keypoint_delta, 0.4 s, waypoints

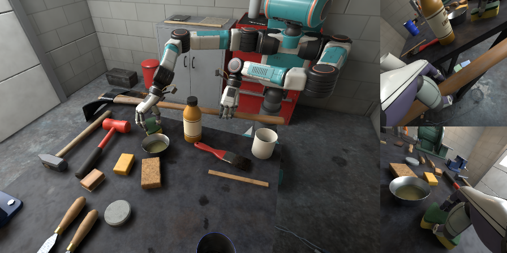R -182 565 659, 7 95 -29, -81 -12 -57, 37, tips 18 15 123, 20 68 123, 4 67 123, -13 66 120, -28 63 108. L 137 593 779, -12 99 11, 25 -7 96, 28, tips 15 -22 122, 20 -66 123, 4 -65 122, -13 -65 119, -28 -65 108. Camera 595, -2 65 76, 100 2 0

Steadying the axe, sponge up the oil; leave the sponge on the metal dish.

R496469493487498491512502509t498510499i500496500m501498500r500498499l501500500 L499499500497502485505500514t502477493i500513497m501504499r500502499l500504500
